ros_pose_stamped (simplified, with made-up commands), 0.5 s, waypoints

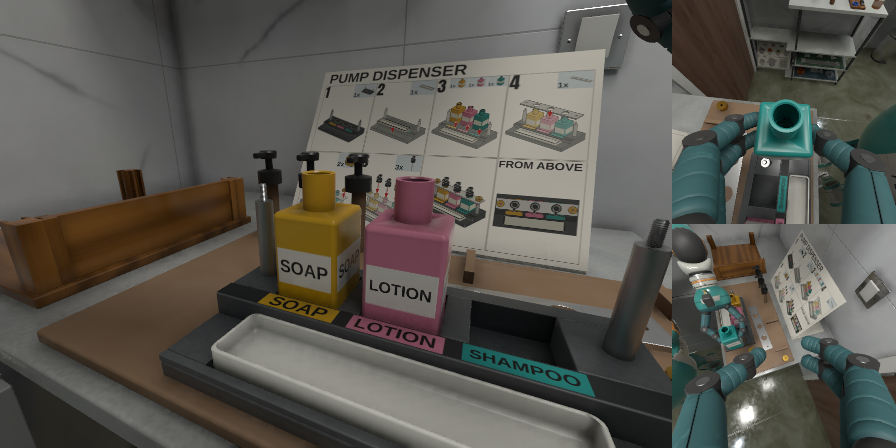R 359 -349 436, 50 47 -73, 78 -61 14, 38, tips 0 -28 145, 12 26 147, -12 26 147. L 319 -161 195, -20 -67 -71, -96 29 0, 45, tips 0 31 145, 12 -31 146, -12 -31 146. Base. Head 4 17. Camera 201 6 166, 95 6 -30, 6 -100 0
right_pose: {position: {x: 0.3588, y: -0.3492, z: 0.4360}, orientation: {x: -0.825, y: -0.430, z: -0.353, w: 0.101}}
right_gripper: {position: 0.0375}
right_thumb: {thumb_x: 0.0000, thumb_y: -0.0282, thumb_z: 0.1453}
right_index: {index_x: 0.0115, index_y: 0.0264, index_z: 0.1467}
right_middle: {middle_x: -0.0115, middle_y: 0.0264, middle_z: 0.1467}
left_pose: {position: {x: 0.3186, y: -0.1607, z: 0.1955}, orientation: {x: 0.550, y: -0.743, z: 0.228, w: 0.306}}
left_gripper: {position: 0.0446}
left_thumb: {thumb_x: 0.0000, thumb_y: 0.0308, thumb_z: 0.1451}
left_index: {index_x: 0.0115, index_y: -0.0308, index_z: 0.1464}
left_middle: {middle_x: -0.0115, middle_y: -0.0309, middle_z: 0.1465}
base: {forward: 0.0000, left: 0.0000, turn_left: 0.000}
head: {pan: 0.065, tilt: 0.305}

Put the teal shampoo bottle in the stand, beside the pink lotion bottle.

right_pose: {position: {x: 0.3588, y: -0.3494, z: 0.4357}, orientation: {x: -0.825, y: -0.430, z: -0.353, w: 0.101}}
right_gripper: {position: 0.0380}
right_thumb: {thumb_x: 0.0000, thumb_y: -0.0286, thumb_z: 0.1458}
right_index: {index_x: 0.0115, index_y: 0.0268, index_z: 0.1468}
right_middle: {middle_x: -0.0115, middle_y: 0.0268, middle_z: 0.1468}
left_pose: {position: {x: 0.3669, y: -0.0978, z: 0.1765}, orientation: {x: 0.534, y: -0.754, z: 0.220, w: 0.313}}
left_gripper: {position: 0.0294}
left_thumb: {thumb_x: 0.0000, thumb_y: 0.0141, thumb_z: 0.1405}
left_index: {index_x: 0.0115, index_y: -0.0178, index_z: 0.1434}
left_middle: {middle_x: -0.0115, middle_y: -0.0175, middle_z: 0.1434}
base: {forward: 0.0001, left: 0.0000, turn_left: 0.000}
